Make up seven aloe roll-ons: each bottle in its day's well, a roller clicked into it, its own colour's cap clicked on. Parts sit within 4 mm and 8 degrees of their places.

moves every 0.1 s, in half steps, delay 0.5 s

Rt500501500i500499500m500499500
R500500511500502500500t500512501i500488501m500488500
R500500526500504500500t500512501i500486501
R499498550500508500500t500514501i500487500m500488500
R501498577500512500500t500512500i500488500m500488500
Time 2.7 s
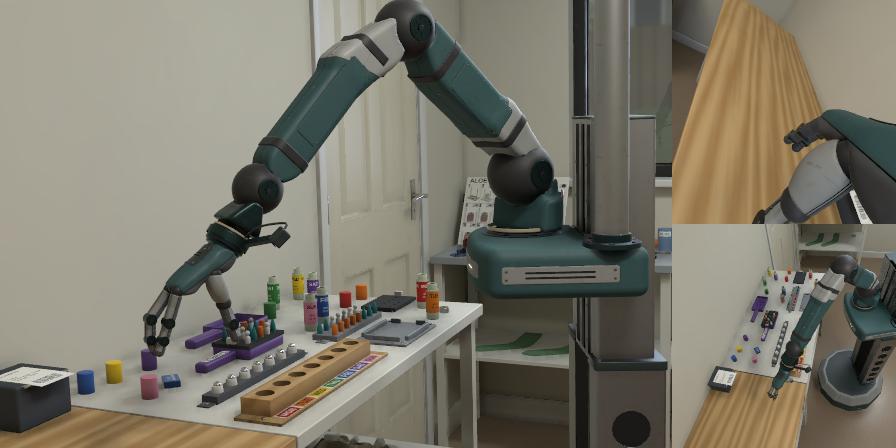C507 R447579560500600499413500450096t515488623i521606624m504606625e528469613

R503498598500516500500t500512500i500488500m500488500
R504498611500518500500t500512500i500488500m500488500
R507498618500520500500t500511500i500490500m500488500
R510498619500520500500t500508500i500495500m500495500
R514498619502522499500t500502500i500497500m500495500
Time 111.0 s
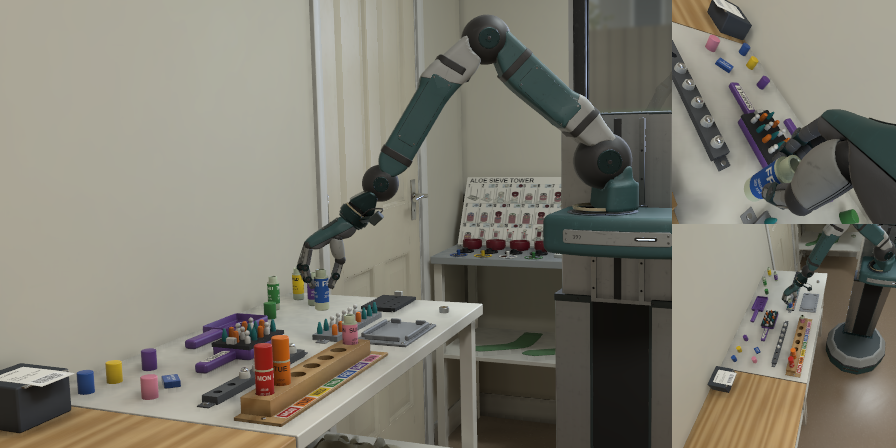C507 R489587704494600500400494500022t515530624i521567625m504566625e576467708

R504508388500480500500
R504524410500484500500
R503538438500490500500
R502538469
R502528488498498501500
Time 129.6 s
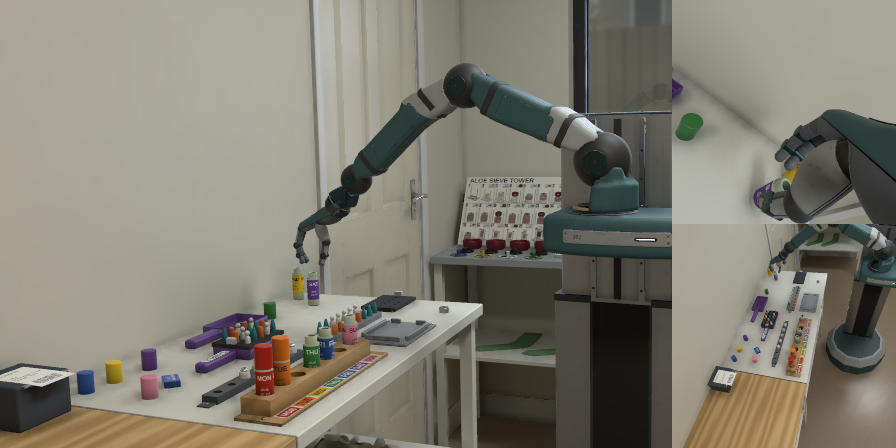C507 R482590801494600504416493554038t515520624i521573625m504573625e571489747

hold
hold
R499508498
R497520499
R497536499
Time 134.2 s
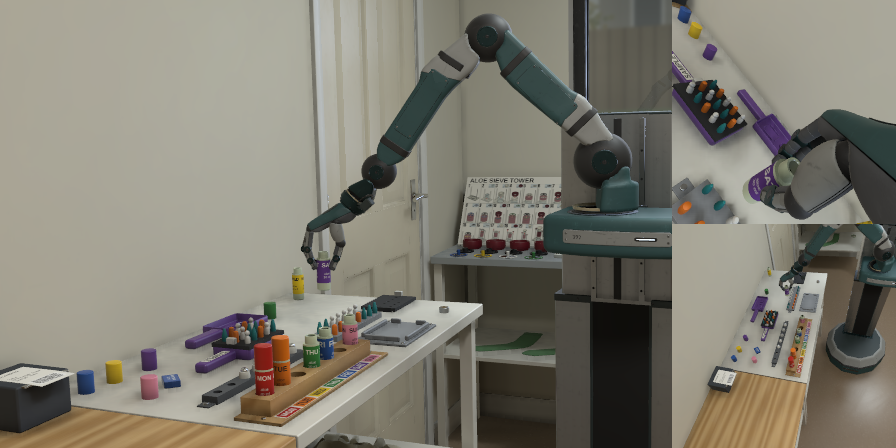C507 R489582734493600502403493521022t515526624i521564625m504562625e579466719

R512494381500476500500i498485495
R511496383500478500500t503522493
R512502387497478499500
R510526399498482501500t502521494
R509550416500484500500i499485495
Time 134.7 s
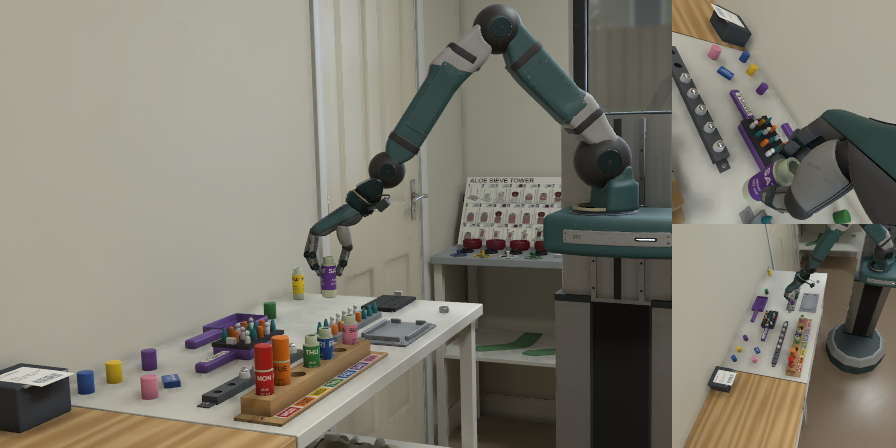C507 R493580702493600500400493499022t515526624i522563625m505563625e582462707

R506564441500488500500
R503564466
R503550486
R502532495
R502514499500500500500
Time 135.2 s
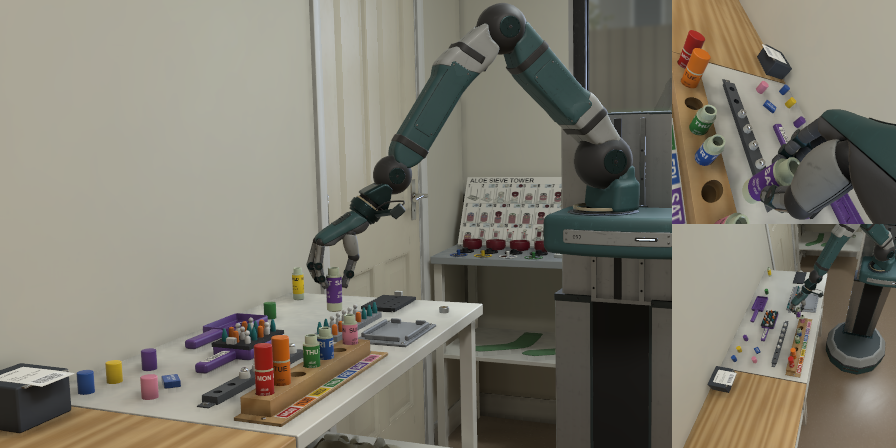C507 R495581677493600499402493482022t515526624i521564626m504563625e582463697

hold
hold
hold
R500512500
R500524500
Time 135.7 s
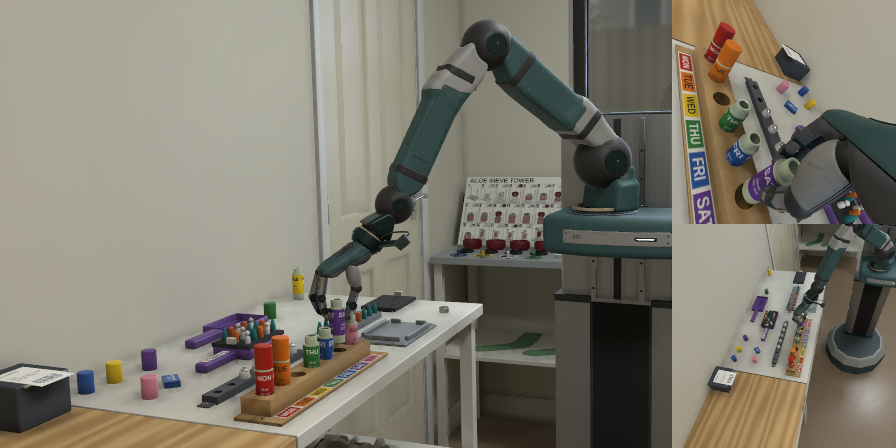C507 R496595669493600498403493477022t515526624i521564626m504563625e574471692

R498536501501500497500
R498540501
R501534502
R501522502
R500510500
hold
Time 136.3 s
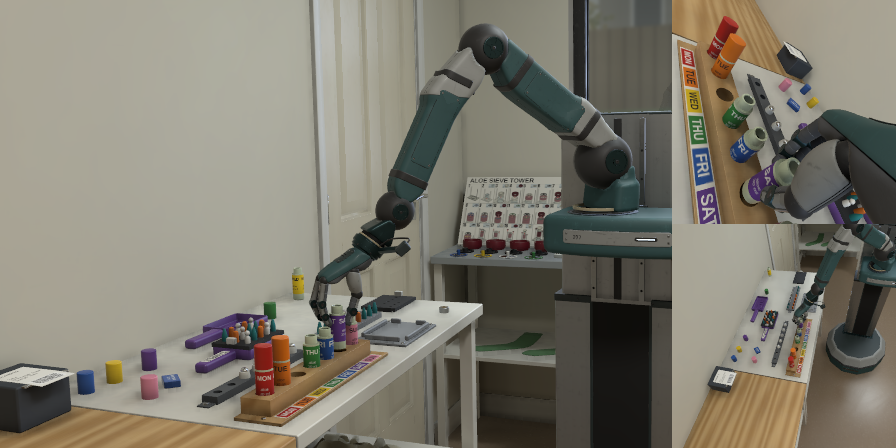C507 R496599669494600498403493477022t515526624i521564626m504563625e572473692

hold
hold
R500500500t501511498i499492498m500497499
R500502500t500501500i500499500m500499500
Rt500498500i500502500m500502500
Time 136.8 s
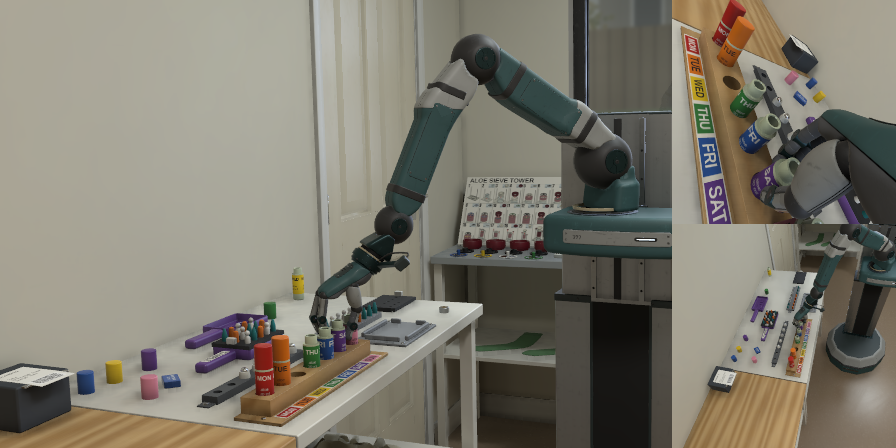C507 R496605669495600499403494476022t515526624i521564625m504563625e568478691

Rt500496500i500504500m500504500
Rt500493500i500509500m500510500
Rm500509500
Rt500499500i500504500
Rm500502500
R500498500
R500484500
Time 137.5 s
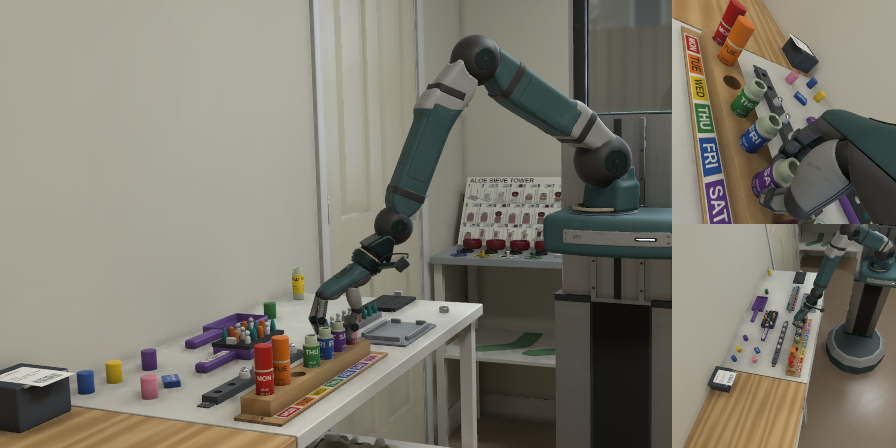C507 R496606669495600499403494476027t515523625i521566626m504565625e568478691

R501466502
R500444506
R497428514500502500500
R493438542500508500500
R490460571500516500500
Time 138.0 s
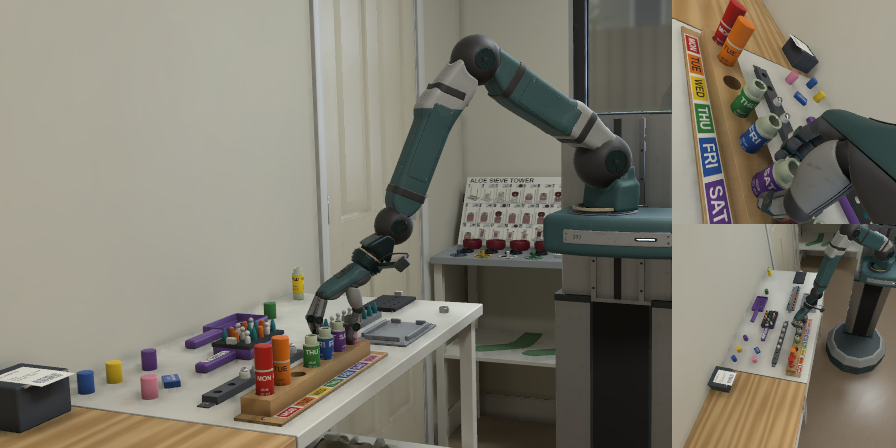C507 R496605669495600499403495476038t515520625i521573626m504573625e568478691

R485482597500520500500
R483494611501522502500
R481500618501524502500
R483500622500524504500
R483500622500524504500
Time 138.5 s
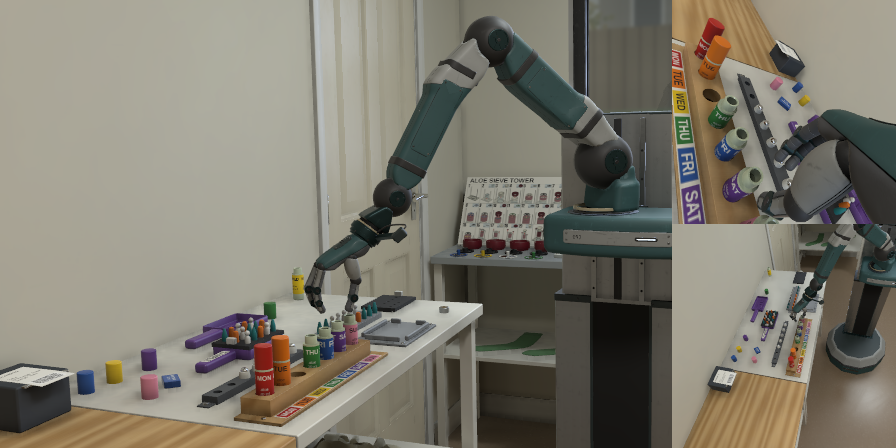C507 R495591675494600499402494480038t515520625i521573626m504573625e575469694

R483500622502522506500
R483500622502522506500
R483500622501522508500
R485500621501522508500
R485500621503522507500
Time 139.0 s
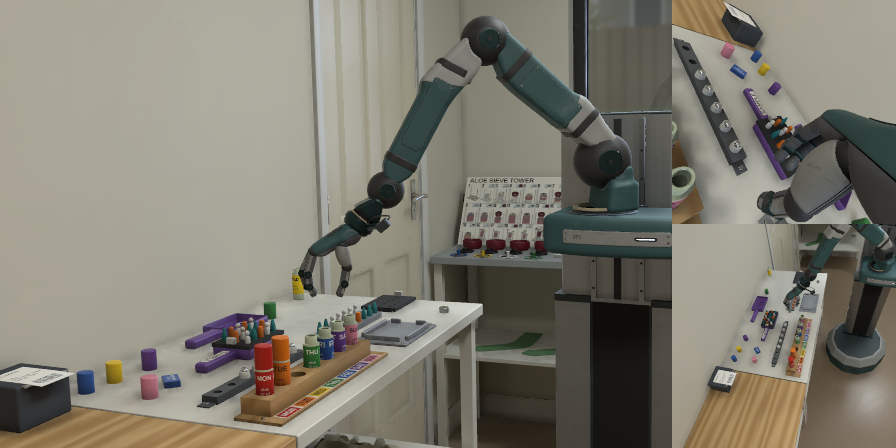C507 R491590703492600500400492501038t515520625i521573626m504573625e575468705

R485500621502520506500
R485500621502520506500
R485500621502520506500
R485500621502518506500
R483500622502518506500
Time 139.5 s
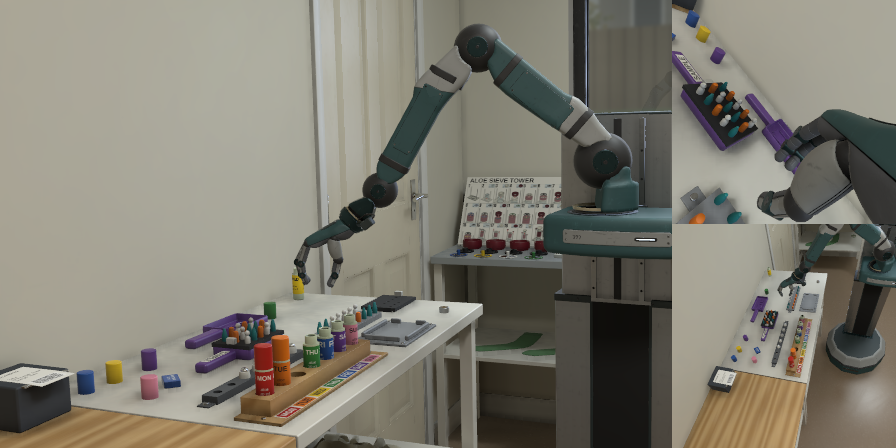C507 R486590733487599502403486520038t515520625i521573626m504573625e573470718

R484500619502518506500
R484500619502516504500
R484498619503516503500
R484498619503516501500
R484500619501514502500
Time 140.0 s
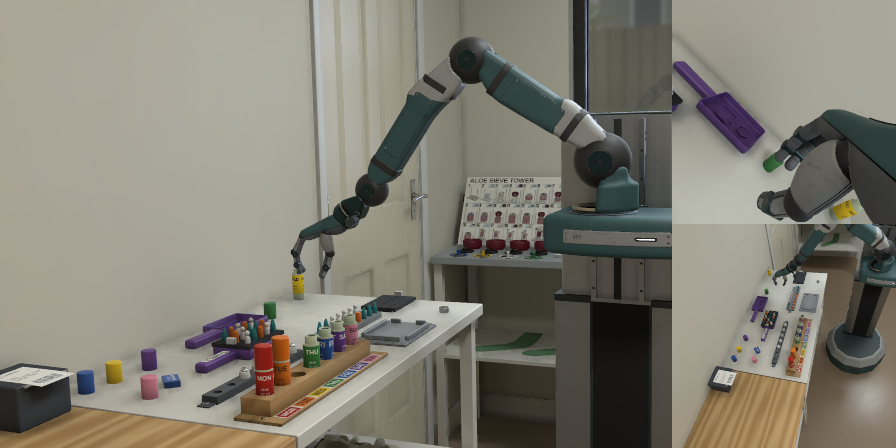C507 R482590763483598507409482537038t515520625i521573626m504573625e572476730

R484500619501514502500
R484500619501514502500
R485500616500512500500
R485500612500512500500
R485504597501510502500
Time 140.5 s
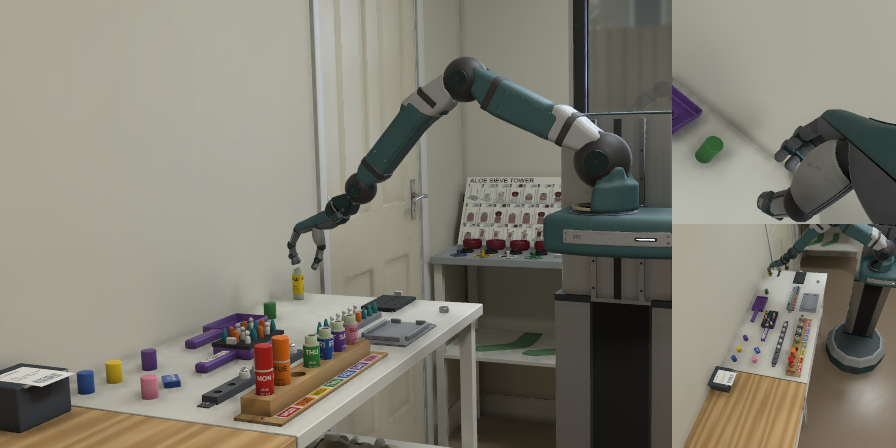C507 R477590794483598510415480549038t515520625i521573626m504573625e570485743

R488510576503508501500
R494516550
R498518527
R500512511501502502500
hold
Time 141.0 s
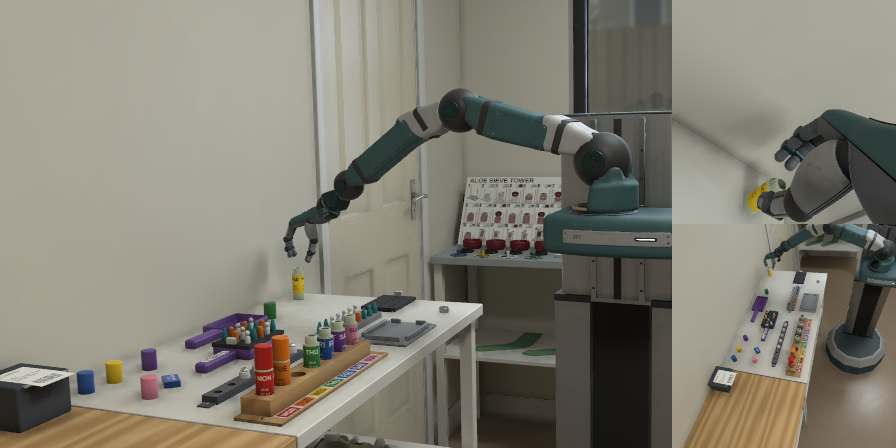C507 R473590823484598512422480559038t515520625i521573626m504573625e569502755

hold
hold
R497514499
R497532499
R497552499
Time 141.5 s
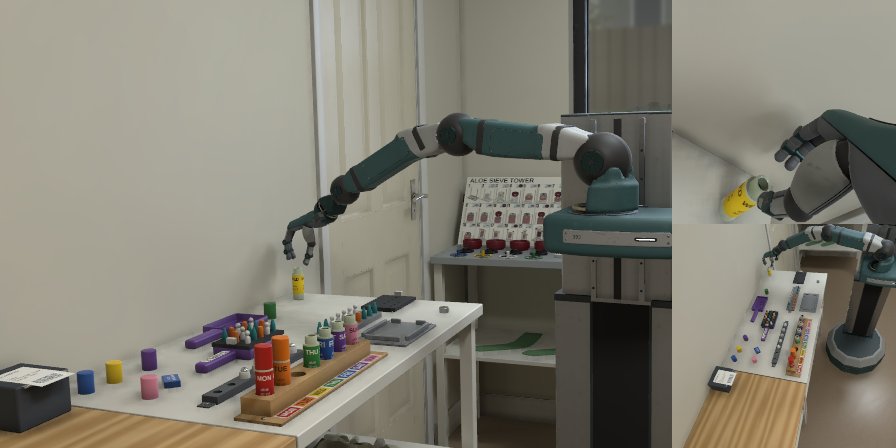C507 R471593832484598513423480561038t515520625i521573626m504573625e568515759

R498558501
R500550500
R502532499
R502514499
hold
R500500500
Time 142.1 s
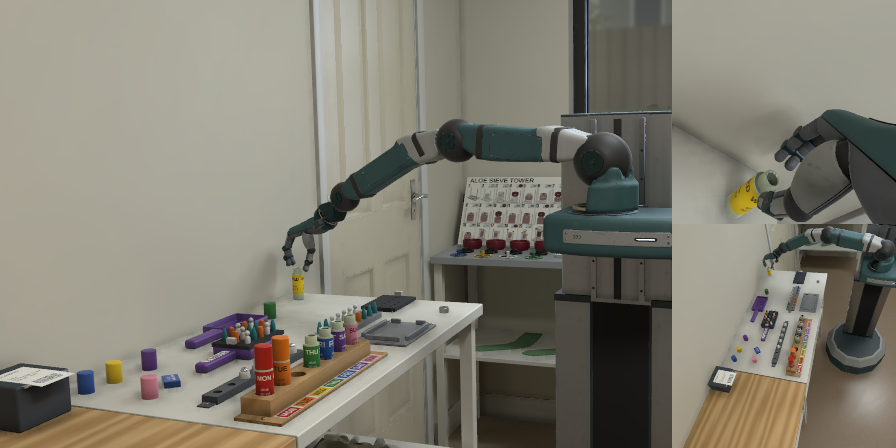C507 R471598832484598513424479561038t515520625i521573626m504573625e568520760

hold
Rt500506500i500493500m500494500
R500502500m500490500
R498504501t500506500i500493500m500495500
Rt500505500i500495500m500495500
Rt500505499i500494499m501499500
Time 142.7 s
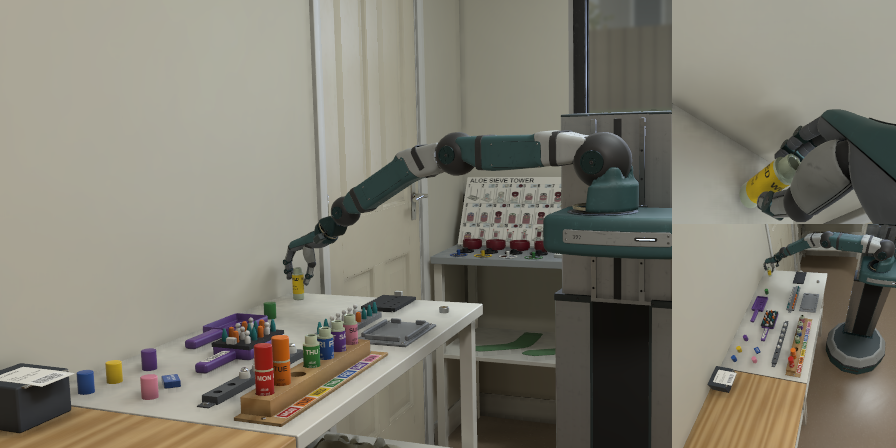C507 R471607832484598513424479561038t515520625i521573626m504573625e567526760

R500502500t501516495i499488496m501495498
Rt503526491i499482493m501493497
R500498500t503528490i499481493m500492497
R500486500t503528490i499480493m500491497
R500466500
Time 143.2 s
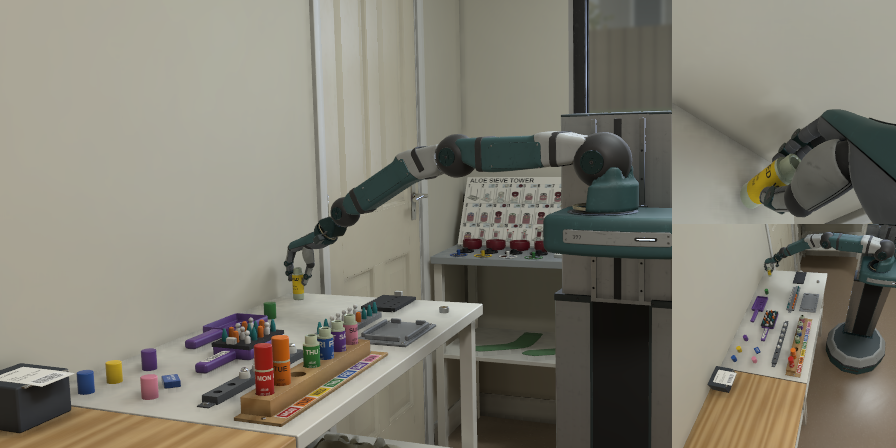C507 R471607832484598513424479561025t515526625i521566626m504565625e567527760

R499440498
R500420496500498500500t504528490
R501420480
R502434458500496500500t504526491i499482494m500492497
R503456428500492500500t503525491m500493497
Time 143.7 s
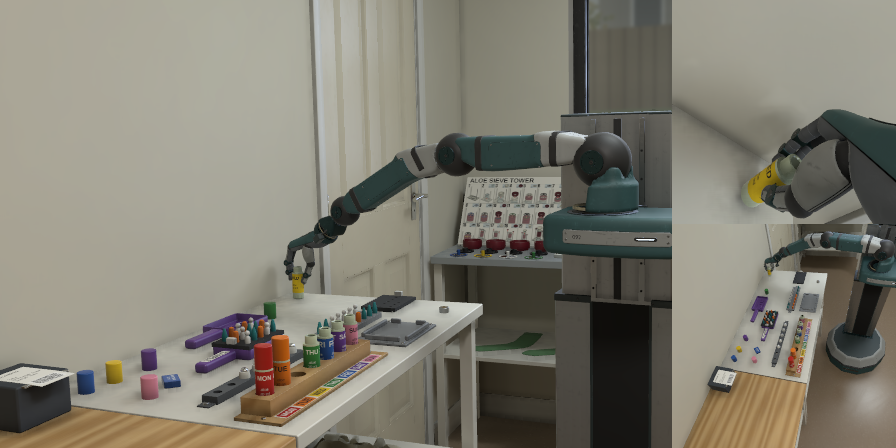C507 R471607832484598513424479561022t515527624i521565626m504564625e567527760

R504474403499488498500t503524492i499483494
R504488388499486498500t503523493i499484495m501494498
R504494384499486498500t503522493
R504496384499486498500
R503494386499486498500
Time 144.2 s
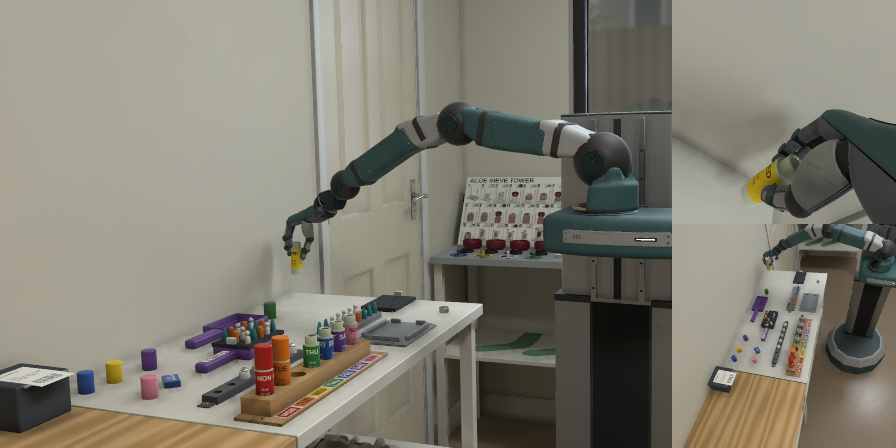C507 R471588827483598513423479559022t515527624i522565626m504564625e568509758

R502494384499484498500
R504496384499484498500
R504496384497484499500
R504496384497484499500
R502494384499484498500
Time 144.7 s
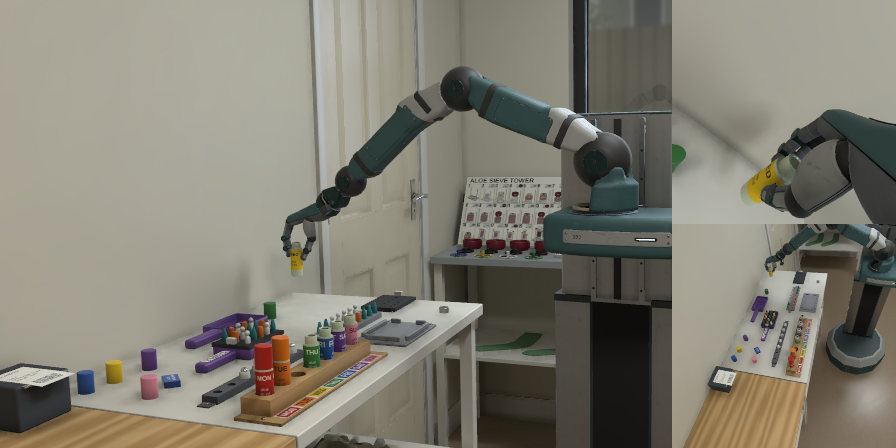C507 R472586798482598511416479549022t515527624i522565626m504564625e569490746

R502494384499482498500
R502496384498482496500
R504496384498482496500
R504494384499482498500
R504496384499480498500
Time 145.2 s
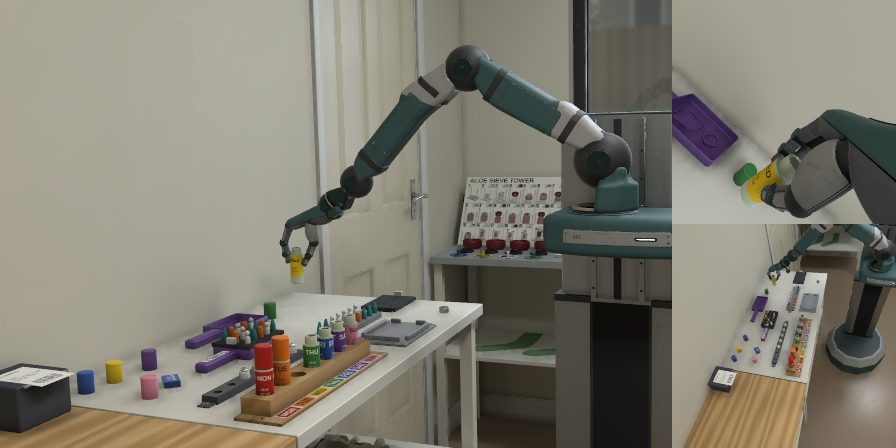C507 R474585769482598508409480537022t515527624i522565626m504564625e570480734

R504494382499480498500t503521494i498485495m500494498
R504494382499480498500
R504494382499480498500
R504496384499480498500
R504496384499480498500
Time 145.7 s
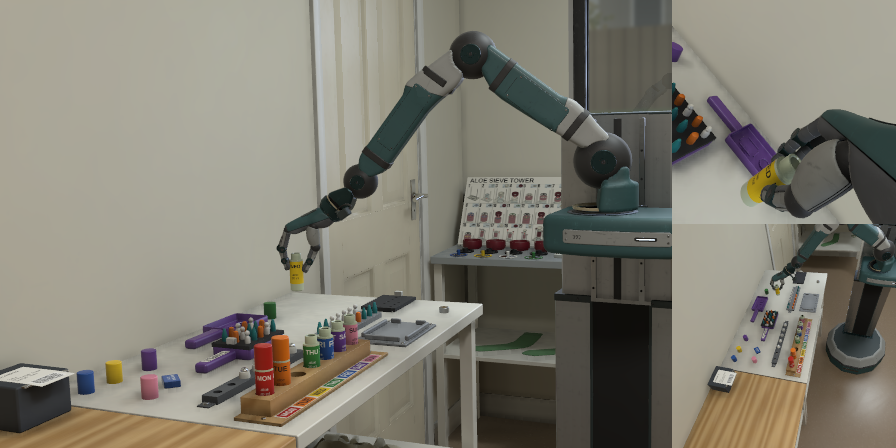C507 R475583740482598505404482522022t515527624i522565626m504564625e571474723

R504494384498480501500t503521493m501495498
R504494382498480501500
R504496382499480498500
R504496384499480498500t502523493i499483495m500494498
R506494383500480500500t502525492i499482494
